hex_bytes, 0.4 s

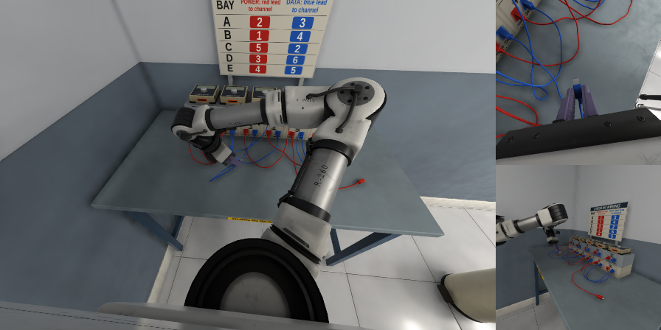R -44 445 391, 50 85 17, 54 -15 -83, 14. Base. Head 5 50. Camera 544, 0 76 64, 100 0 0

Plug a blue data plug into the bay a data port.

89645B6FBA3E87C557FFF800800800800800
